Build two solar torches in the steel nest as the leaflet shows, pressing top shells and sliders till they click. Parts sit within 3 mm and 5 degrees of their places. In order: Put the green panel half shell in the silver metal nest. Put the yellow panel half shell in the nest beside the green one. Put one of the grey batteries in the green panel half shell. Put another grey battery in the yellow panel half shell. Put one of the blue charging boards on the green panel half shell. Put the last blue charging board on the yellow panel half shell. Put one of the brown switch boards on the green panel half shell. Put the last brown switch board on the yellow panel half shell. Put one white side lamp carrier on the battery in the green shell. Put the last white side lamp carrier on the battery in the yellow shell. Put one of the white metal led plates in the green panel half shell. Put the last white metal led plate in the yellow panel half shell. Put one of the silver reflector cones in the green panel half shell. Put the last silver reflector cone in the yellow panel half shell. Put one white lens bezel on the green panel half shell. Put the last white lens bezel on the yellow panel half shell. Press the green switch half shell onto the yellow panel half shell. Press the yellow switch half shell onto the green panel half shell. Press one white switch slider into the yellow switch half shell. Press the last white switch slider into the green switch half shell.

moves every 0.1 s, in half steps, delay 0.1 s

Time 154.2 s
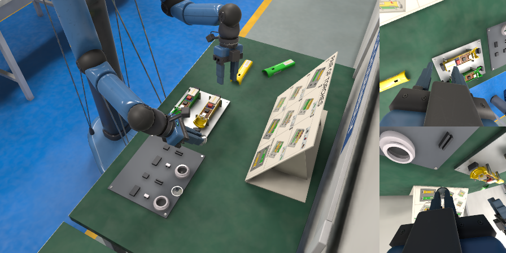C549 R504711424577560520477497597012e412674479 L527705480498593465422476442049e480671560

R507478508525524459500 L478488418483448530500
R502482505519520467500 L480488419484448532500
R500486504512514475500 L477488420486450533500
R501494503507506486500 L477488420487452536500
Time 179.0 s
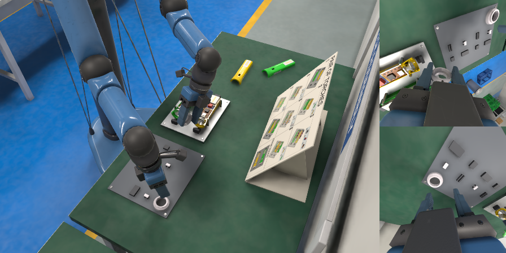C549 R473718379508600503468500595052e429658446 L491712443471593477417464457047e480657531

R491530487495496511500 L475502528504558478500
L475502528504556478500
R499502502 L475504528504556478500
R499500502500500500500 L475504528504556478500
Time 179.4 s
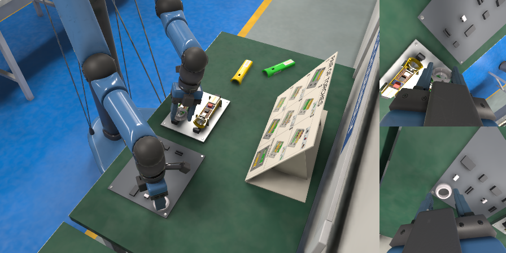C549 R471723376500600500465500594052e431656445 L486713449481598491402481497047e475658532

L476502526504556478500
L479502525503554479500
L481510520503546484500
L487522514503532488500
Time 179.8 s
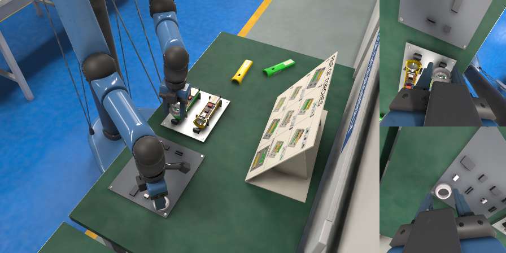C549 R471723376500600500465500594052e431656445 L481714454495600498407496538047e469661534

L494524508502516492500
L498512504
hold
hold
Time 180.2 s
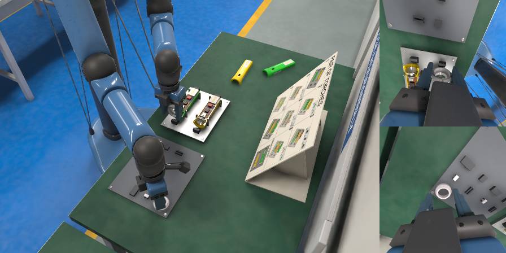C549 R471723376500600500465500594052e431656445 L479717456500600500412500548047e468662535

R507516504 L502506505
R513532506 L505516512500502500500
R511532505 L505518512
R504524500 L503516508
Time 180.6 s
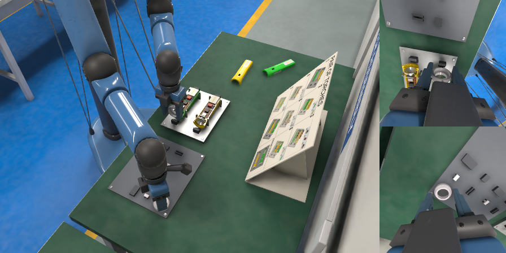C549 R472727377500600500465500594052e432655445 L480719457500600500412500548047e468662536

R501512498 L500514504
L501512503
R499500502 L501508503
R499500502 L500504504
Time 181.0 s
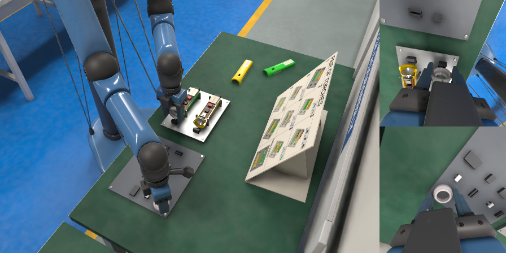C549 R473730377500600500465500594052e432655444 L480722458500600500412500548047e468663537

L501508503
L502512501
L501512498
L499512497
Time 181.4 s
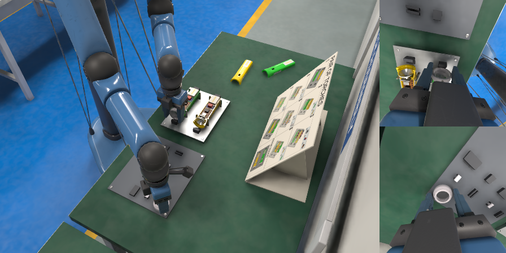C549 R473730377500600500465500594052e432655444 L481725459500600500412500548047e469663538

hold
hold
hold
hold
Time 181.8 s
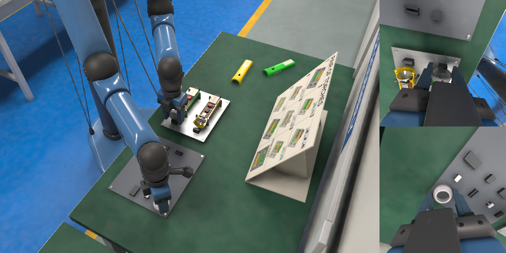C549 R473730377500600500465500594052e432655444 L480726458500600500412500548047e469663537

R500498500500500500482 L498500499500500500514
hold
R500500500
hold
hold
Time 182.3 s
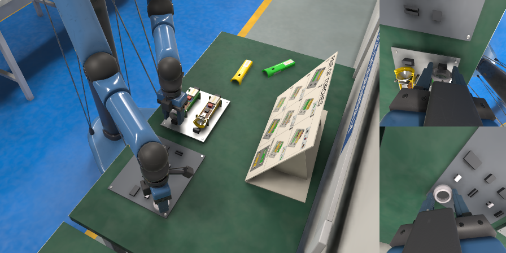C549 R473730377500600500465500594039e432655444 L480726458500600500412500548050e468663537

hold
R499486502500500500494 L502484501499498502500
R501464503 L502460501
R509450513504502491500 L508446497500486504500
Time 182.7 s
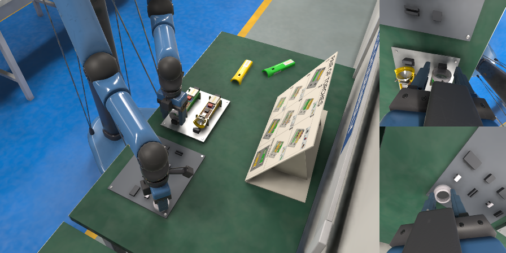C549 R473729377500600500465500594038e432655444 L480725458500600500412500548061e469663537

R523450536509506478500 L519444494498468513500
R534462554513510464500 L529454490497454519500
R543476566516514454500 L535470488497446521500
R549484573518514449500 L537480484496442522500
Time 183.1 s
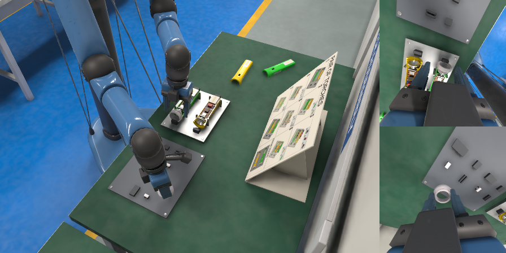C549 R478719384516599505469500595038e428660450 L484714457491600497404493528061e472662536

R550484576519514447500 L537482484496442522500
R550480576519516447500 L537484484496444522500
R550478576519516447500 L537484484496444522500
R548478575519514447500 L539482484496442522500
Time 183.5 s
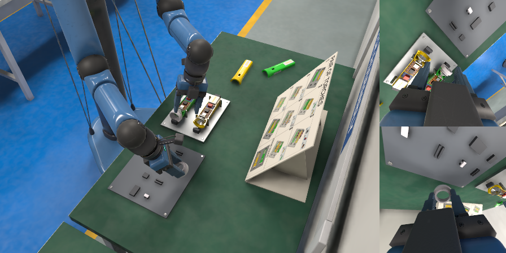C549 R489715400553584513480497598038e419669462 L493710453478597487404476485061e479660536

R547478572519514447500 L539482484496442522500
R544478570519514447500 L539482484496444522500
R543478568517514448500 L539484484496444522500
R536480558515512456500 L542484483496442522500
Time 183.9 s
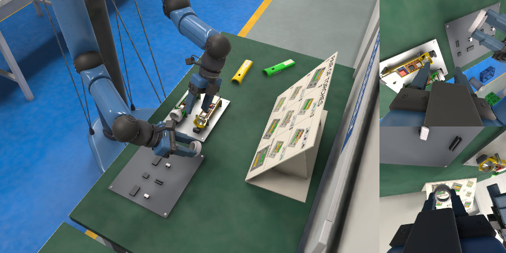C549 R499710416582554516488490599038e411674477 L501706449470591473425459447061e484660537

R525484544511510468500 L542482483496442522500
R514490527508506479500 L542482483496444522500
R504496511 L542484483496444522500
L542484483494442522500
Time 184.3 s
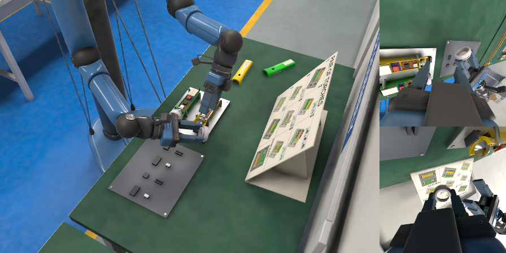C549 R505706426594530512492484598038e407675485 L511702446470585457463448423061e488660539

R500500500500500500500 L545482482495442520500
L538486481497446521500
L528494476497448521500
L510506469497460516500
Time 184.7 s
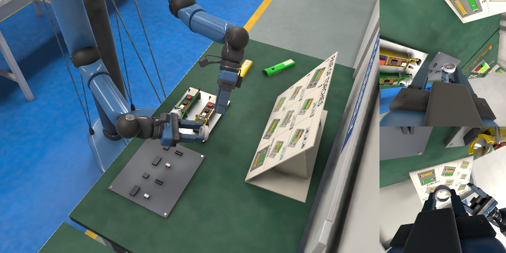C549 R505706426595529512492484598038e407675485 L521698441480578441513442419061e489661542

L487518467498480508500
L473522469499492502500
R500500500 L470524470
L469524472
